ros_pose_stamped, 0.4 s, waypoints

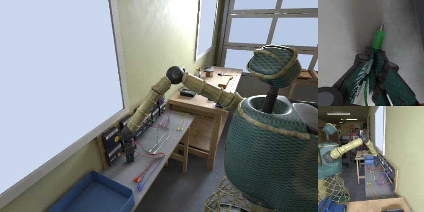R 805 43 18, 2 3 -100, 66 -75 -1, 6. Base. Camera 325 843 942, 27 -84 -48, -96 -29 -2
pose: {position: {x: 0.8051, y: 0.0435, z: 0.0180}, orientation: {x: -0.935, y: -0.355, z: -0.014, w: 0.012}}
gripper: {position: 0.0058}
base: {forward: 0.0000, left: 0.0000, turn_left: 0.000}

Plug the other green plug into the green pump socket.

pose: {position: {x: 0.8042, y: 0.0439, z: 0.0206}, orientation: {x: -0.937, y: -0.350, z: -0.016, w: 0.009}}
gripper: {position: 0.0000}
